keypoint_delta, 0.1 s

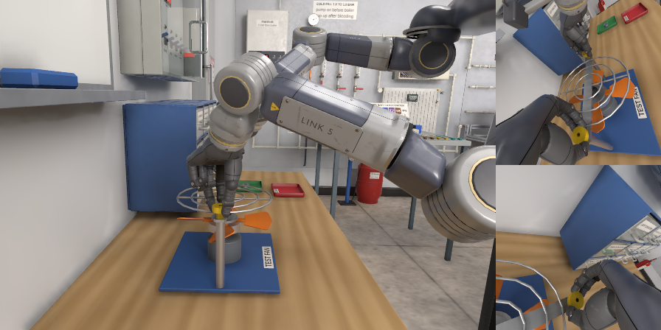R -44 193 804, 0 100 0, -69 0 73, 19, tips 17 30 124, 23 63 125, 6 64 125, -10 43 56, -22 42 51. L -41 195 569, 0 100 0, 46 0 -89, 19, tips 15 -30 124, 24 -63 125, 5 -65 125, -10 -42 56, -22 -42 51. Base. Camera 359, 0 21 98, 100 -2 0

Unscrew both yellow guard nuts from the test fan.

R500501501497499521505499479t500525491i499491497m499488495r500500500l501500500 L500500501502499523498499480t502479493i499508498m500510496r499500499l500500500 B500500500
